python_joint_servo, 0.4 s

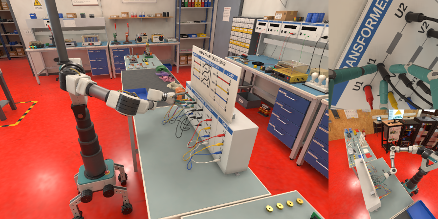R joints 81 47 -111 106 -7 -63 -71, 772 -192 1029, 95 -6 -32, -32 2 -95, 24, tips 0 -19 201, 15 10 200, -15 10 200. Torso joints 395. Base. Camera 258 -1279 1619, 24 85 -48, 96 -28 -1
arm.servo_j([1.408, 0.819, -1.930, 1.846, -0.122, -1.091, -1.244])
arm.gripper.move(0.024)
arm.move_thumb(0.000, -0.019, 0.201)
arm.move_index(0.015, 0.010, 0.200)
arm.move_middle(-0.015, 0.010, 0.200)
torso.move(0.395)
base.move(0.000, 0.000, 0.000)

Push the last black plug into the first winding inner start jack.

arm.servo_j([1.241, 0.798, -1.931, 1.739, -0.592, -1.197, -0.997])
arm.gripper.move(0.020)
arm.move_thumb(0.000, -0.016, 0.200)
arm.move_index(0.015, 0.008, 0.200)
arm.move_middle(-0.015, 0.009, 0.200)
